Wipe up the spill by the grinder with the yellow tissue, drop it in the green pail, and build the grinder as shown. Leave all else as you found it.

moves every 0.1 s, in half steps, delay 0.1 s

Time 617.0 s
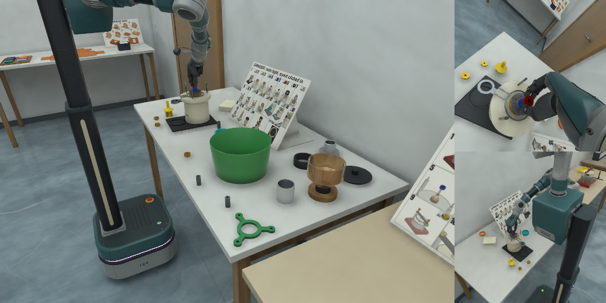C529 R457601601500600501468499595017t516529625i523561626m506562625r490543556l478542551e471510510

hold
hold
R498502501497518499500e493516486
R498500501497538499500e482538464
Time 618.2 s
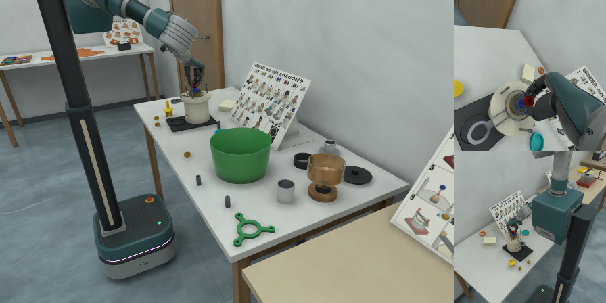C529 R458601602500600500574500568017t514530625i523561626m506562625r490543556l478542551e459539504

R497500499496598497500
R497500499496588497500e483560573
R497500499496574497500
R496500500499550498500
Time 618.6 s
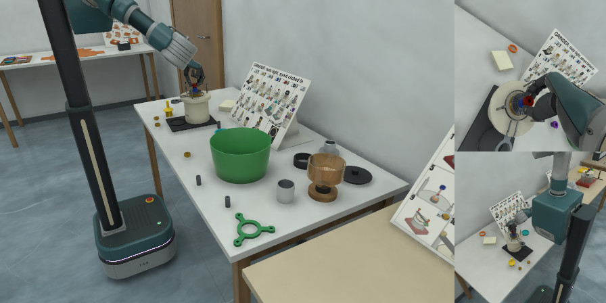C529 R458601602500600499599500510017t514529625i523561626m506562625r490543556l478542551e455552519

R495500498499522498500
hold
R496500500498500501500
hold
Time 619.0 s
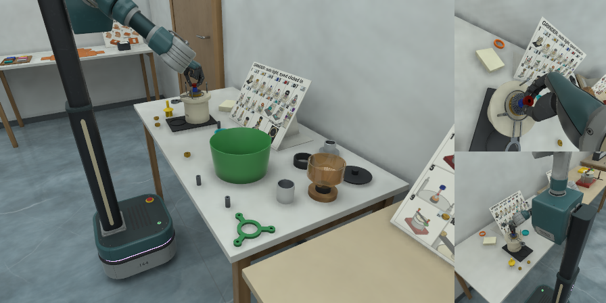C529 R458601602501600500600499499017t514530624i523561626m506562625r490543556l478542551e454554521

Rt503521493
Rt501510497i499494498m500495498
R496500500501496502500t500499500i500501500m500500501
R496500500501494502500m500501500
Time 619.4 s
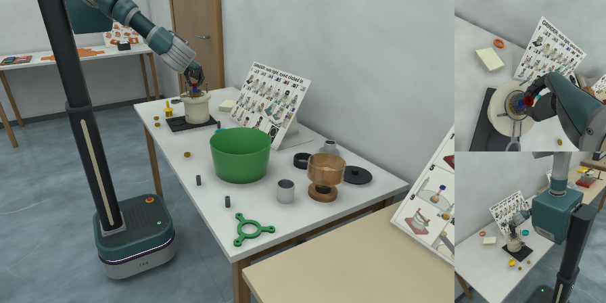C529 R458601602500600500600500500019t515529625i524562626m506563626r490543556l478542551e454554521

R496502500500490500500t500499500i500501500m500501500
R496502502500472500500t500498500i500501500m500502499
R496502502501448502500t500497500i499503500m500503500e518462455
R497500499501422502500t500495500i499508499m500507499r500498503l500500502
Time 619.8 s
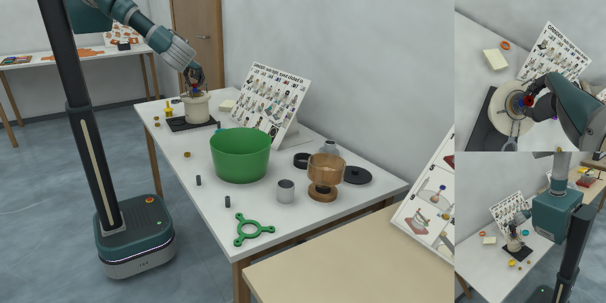C529 R458602602500600500598500520024t515526625i524565626m506566625r490543556l478542551e456550516

R497500499501402502500t500497500i500507499r500498506l501498505
R497498499501390502500i501504500m500503500r500498506l501497505e518416421
R497498499502386504500i501500500m500499501r500500502l501498505
R500498500502394504500r500500502l500500503
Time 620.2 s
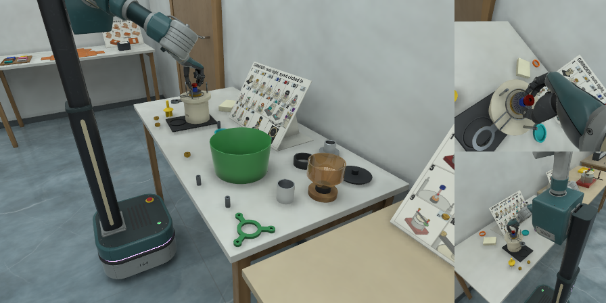C529 R457602601500600499557501582032t515523625i524571626m506571625r490540562l479539556e460535502

R500496500502408504500m500499500r500500502l500500502e527420486
R498496501504416503500l500500502
R501496502504428503500r500500502
R501496502503440501500r500500502e532428537
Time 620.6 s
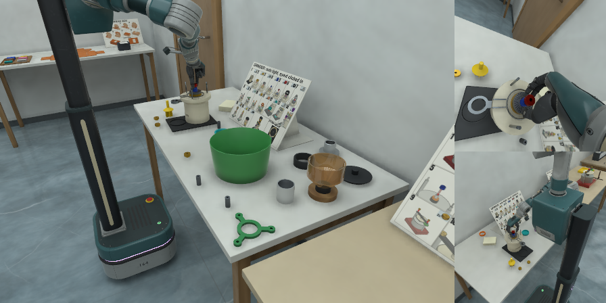C529 R457602601500600499499501600032t515523625i524570625m506570625r490540564l478539559e466519503

R501496502501446502500
R501498502500448500500r500500501
R499498503500444500500e502518513
R496498500501432502500e491558505
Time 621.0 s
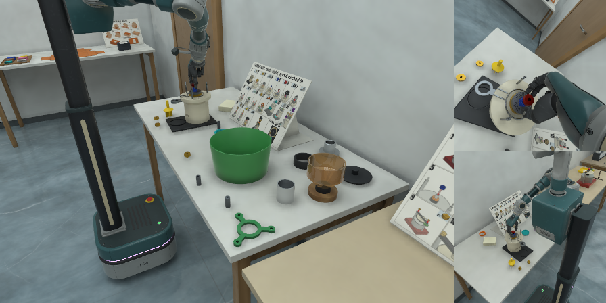C529 R458602601501600499461501592032t514523625i524570625m506570625r490540566l478539560e470513510

R495498498502426504500
R496498502502416504500
R498500505501400502500
R498500505501390502500e516514593
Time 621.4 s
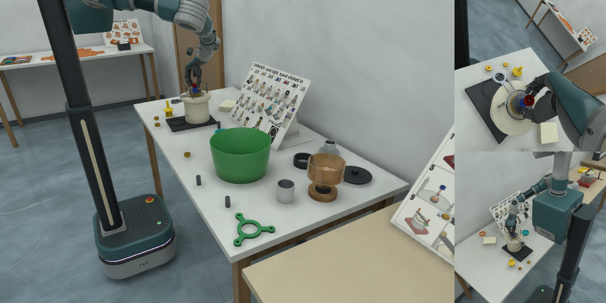C529 R458602601500600500415500552032t515523625i524570625m506570625r490540566l478540560e471521518

R497500504500386500500
R499498503500386500500e510498607
R501498502500386500500
R501498502500386500500e499490595
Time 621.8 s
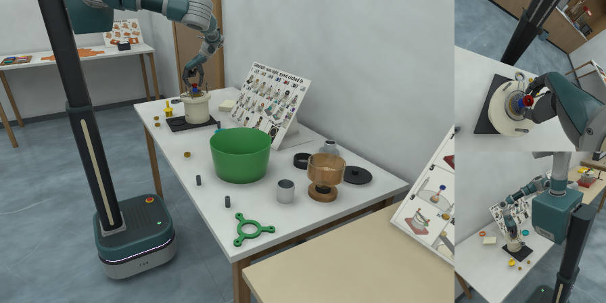C529 R458602601499600501404499473032t515523625i524570625m506570625r490540566l478540560e473522538

R500500500499386498500
R501500502499396498500t500506500i500494500m500494500e494480577
R501500502499410498500t500512500i500489500m500489500
R501500502498438496500t501505499i500498499m500498499
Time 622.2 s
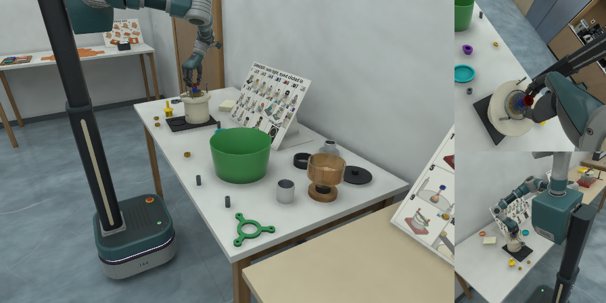C529 R458602602499600501448500415022t515529625i524565626m506565626r490540566l478540560e472518553

Rt501509497i499497498m500496497r500500498l501500498
R500500500499510498500t502516494i498494497m500494496r500500497
R500500500499542498500t501519494i498491498m500491497l501500497
R499500498499572498500t501517494m500491497r500500497
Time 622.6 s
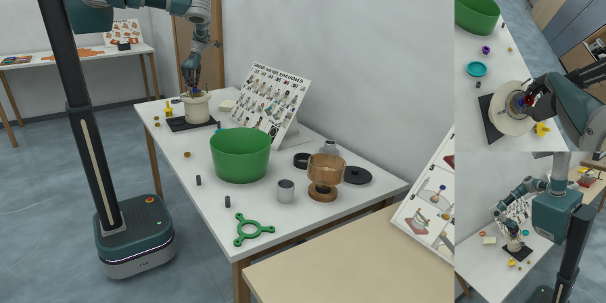C529 R458602602500600500447500415018t514532623i523564625m506565625r490540563l479540557e472519553

R496500497501594497500i499491498m500490497r500500497l501500498e507512443
R496500497502608499500l500500498
R495500498500612500500t503517494r500500497l500500498e504510415
R495500498499612498500
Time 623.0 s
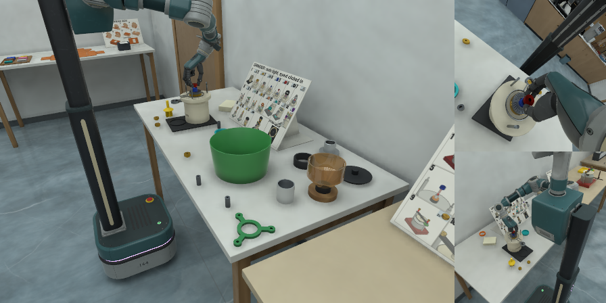C529 R458602601500600500404500473017t514531623i524563625m506565625r490540560l479540555e473521539

R496500500499612498500t503518494r500501497l500501498
R496500500501612497500e490500400
R494500501501614497500
R494500501501606497500r500501499l500501498e484482412
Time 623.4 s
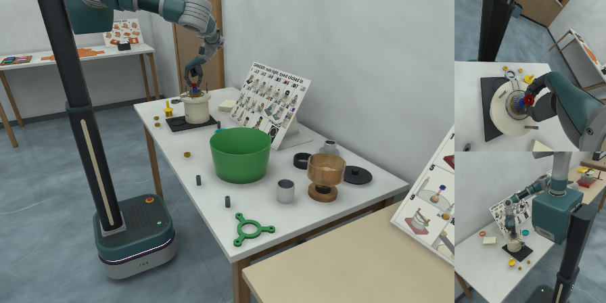C529 R458602601500600499414501552017t514531624i524563625m506564625r490541558l478541553e471521518

R496500500501594497500
R496500502499584498500e494466458
R496500500499576498500t503518494r500501499
R496500500501566497500e491490469
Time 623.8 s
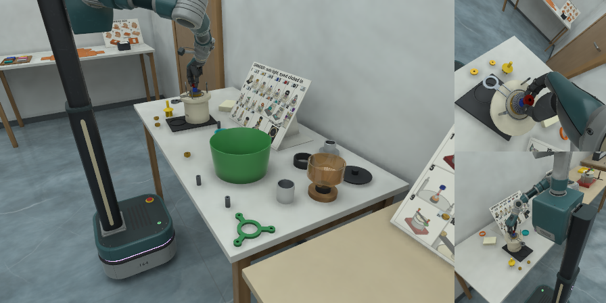C529 R458602601500600499461501592017t514531624i524563625m506564625r490542557l478541551e469515508

R494500501502562499500e476532458
R494500501500562500500t502516495i499494498m500493497r499501499e464564451
R495500503499570498500t502518494i499493498m500492497e453586456
R495502503498580496500t503518494
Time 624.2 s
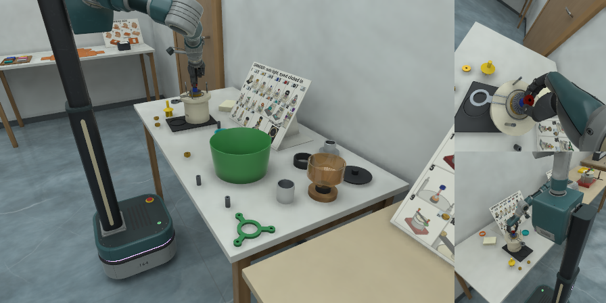C529 R458602601499600500506500600017t514531624i524563625m506564625r490543556l478542551e463526500

R495500503498592496500
R496500504499602498500m499491497
R497500504499602498500
R497500504498590496500
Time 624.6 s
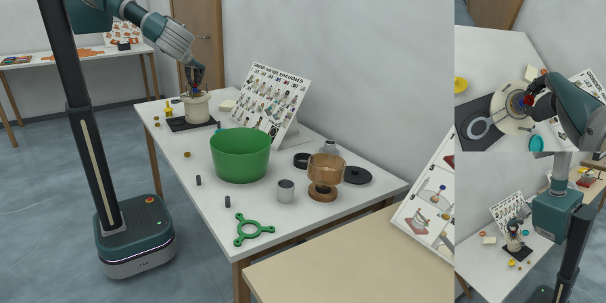C529 R458602601499600500562501578017t514531624i524563625m506564625r490543556l478542551e457539499

R497498504498566496500
R497498504499534498500
hold
hold
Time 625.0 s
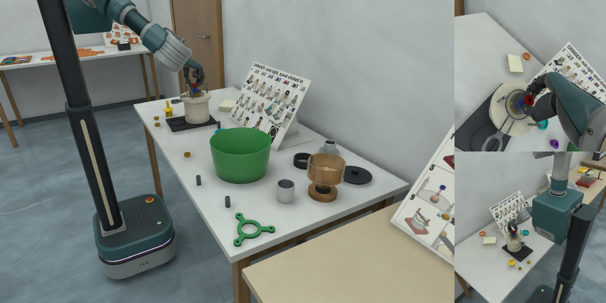C529 R458602601500600501588500548017t515531624i524563625m505564625r490543556l478542551e453550507

Rt502515495i499494498m500494497
R497498504497498499500t501506498i499498499m500498499
R497498504498494501500t500499500i500501500m500501500
R498500501500486500500t500499500m500501500
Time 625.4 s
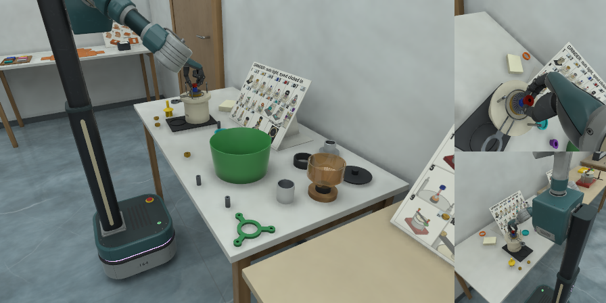C529 R458602602500600500587500550019t514529624i524564625m505564625r490543556l478542551e453550507

R498500501500464500500t500499500i500502500m500502500e512466471
R497500499500438500500t500499500i500503500m500503500
R496500497499414503500t500497500i500504500m500504500
R496502497500400504500m500502500
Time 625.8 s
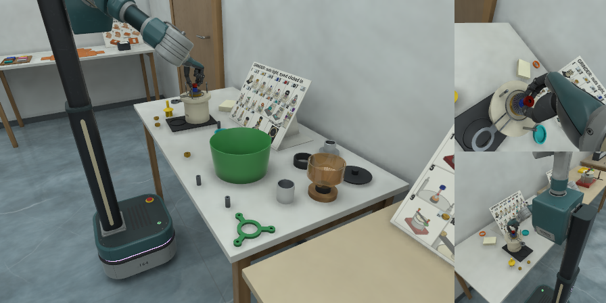C529 R457602602500600499559501580025t515527624i524567625m505568625r490543556l478542551e456541500

R499500498502402504500t500498500m500501500r500499502l500499501e533418481
R499498498504412503500i500501500m500501500r500499504l500499504
R500498500502420504500t500499500m501501500l500499503e542420521
R498498501501428502500i500501500r500499506l501499505
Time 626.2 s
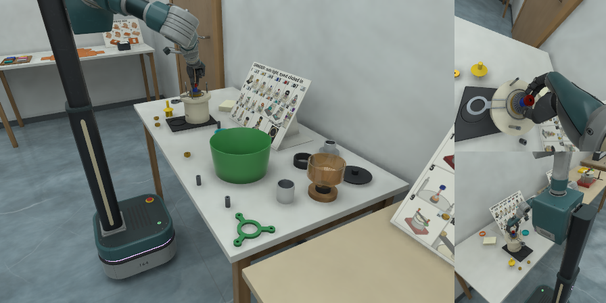C529 R457602601500600499498501600029t515525624i524569625m506569625r490542559l478540554e464525501

R501498502501432502500r500500504l501500503
R497498499501434502500i500501501r500501503l500500503
R498498501501426502500r500500502l500500502e506520529
R496498502501414502500t500499500
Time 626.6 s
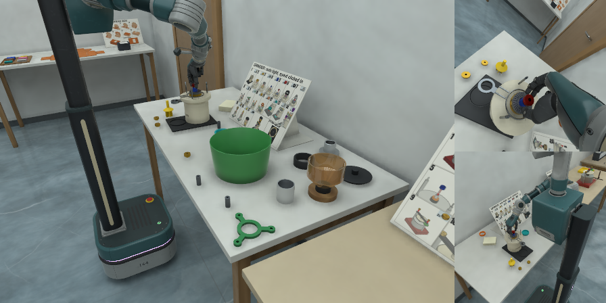C529 R458602601501600499457501590030t515525624i524570625m506570625r490542563l478540557e467519506

R494500501502404504500
R497498504502396504500r500499501l501500501
R499500503501390502500
R499500503500388500500r500499501
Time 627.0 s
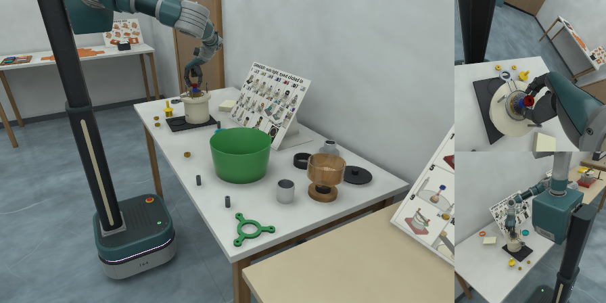C529 R458602601500600501405500531031t514524624i524570626m506570625r490540565l479540559e470526522

R498500501498388501500r500500501l500499501e510494600
R498498501498390501500
R501498502499390498500e504480597
R501500502499390498500e501474589
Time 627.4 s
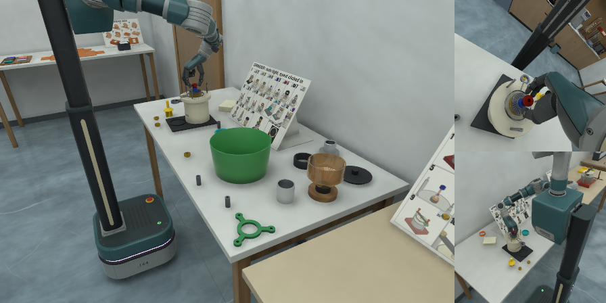C529 R458602601499600501412500453031t514524624i524570626m506570625r490540566l478539560e472525542

R503498501499398498500t501504501i500493500m500495501
R501500502497412499500t501510501i500488500m500490501
R500500500499440498500t500511500i500493499m500490500
R498500501499474498500t500506499i499499499m500500499
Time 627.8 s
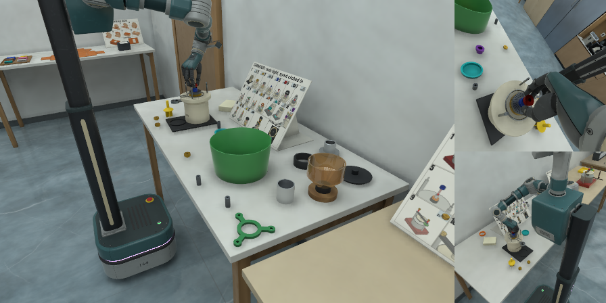C529 R458602602499600500456500410019t515530625i525563626m506564627r490540566l478539560e471521553

R501500502499510498500t500505498i499494498m500496498
R501502502498542496500t501513496i498490498m500492497r500500498l501501498e502504486
R499500498499570498500t502520493i498486496m499487495r500500497
R497500499501594497500t503521493i497486496m499487495l501500497
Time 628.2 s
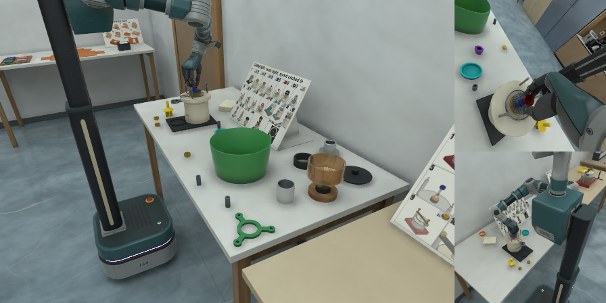C529 R458602601499600500435499424017t514531624i524562626m506564626r490540564l479540558e471522550

R497500499501608497500r500500497l501500497e505512426
R497500499499612498500r500500497
R496500500499612498500t504522492r500500497l500500498
R496500500501612497500r500500497l500500498e493502398
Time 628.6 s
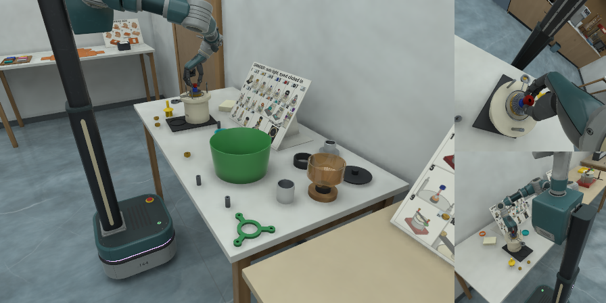C529 R458602601500600499400500493017t514531624i524562626m506563626r490540561l479540555e472525533

R496500500501614497500
R496500500501614497500r500501497l500501498
R496500500501606497500e482488411
R497500499499594498500
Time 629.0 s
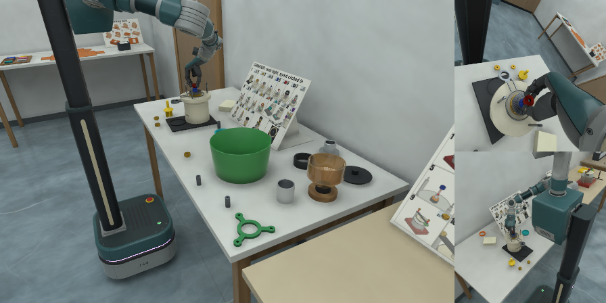C529 R458602601500600499426501567017t514530624i524562626m506563626r490541558l478540553e469524513

R498502501499586498500r500501498l500501498
R497502499501580497500
R496500500501574497500e477514455
R496500500499570498500r499502499e464548455
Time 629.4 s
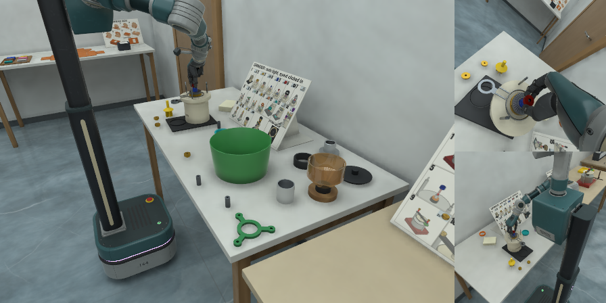C529 R458602601500600500475500597017t515530624i524562626m506563625r490542556l478541551e465522503

R494502501499574498500e449578456
R494502501499582498500e441590467
R494502501498590496500
R495502503498600496500
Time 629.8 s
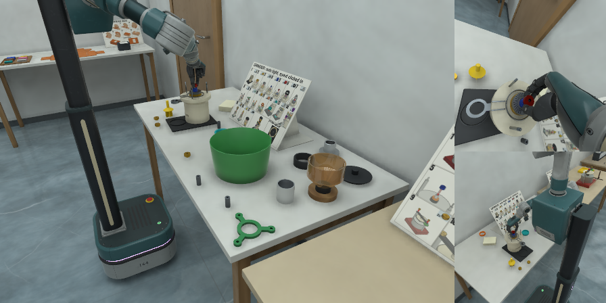C529 R458602601499600500532500595017t514531624i524562626m506563625r489543556l478541551e455539497

R497500504498606496500
R497500504498596496500
R496500502498574496500
R495500503499542498500
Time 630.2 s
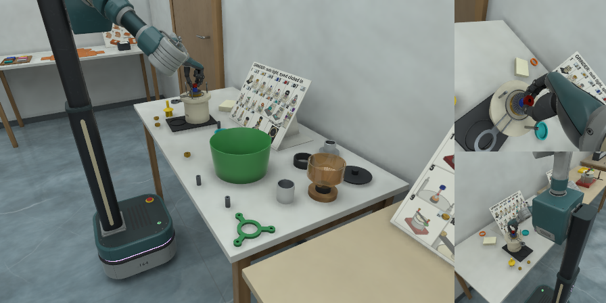C529 R458602601500600501584500554017t515530624i524561626m506563625r489543556l478541551e447554504

hold
R496500502497502499500
hold
hold
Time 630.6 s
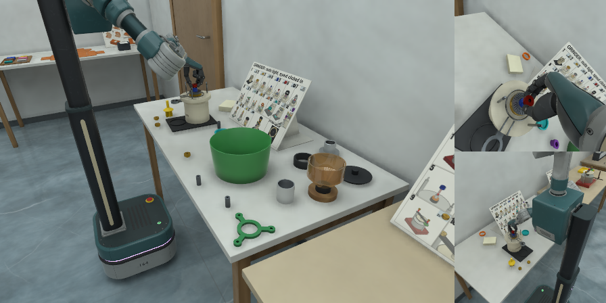C529 R458602602500600500588500548017t514530624i524561626m506563625r489543556l478541551e447556506

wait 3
R495502503
hold
hold
R496500502t503516495i499491497m500493497
R496500502498498501500t501505499i500497499m500498499
R496500502500494500500t500499500i500501500m500501500
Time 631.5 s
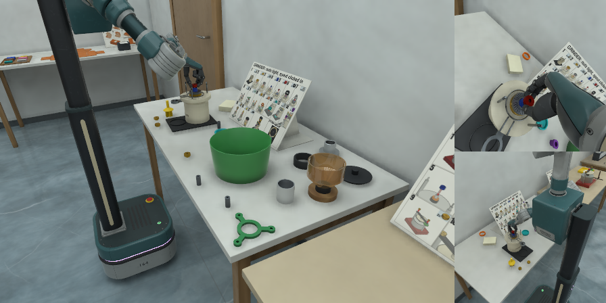C529 R458602602500600500587500549018t514530624i524561626m506563625r489543556l478541551e447556506

R496502500501486502500t500499500i499502500m500501500
R496502500501464502500t500499500i499502500m500502500e517466471
R496500500501438502500t500498500i500502500m500502500
R497500499501414502500t500494500i500508500m500505500r500499502l500499501
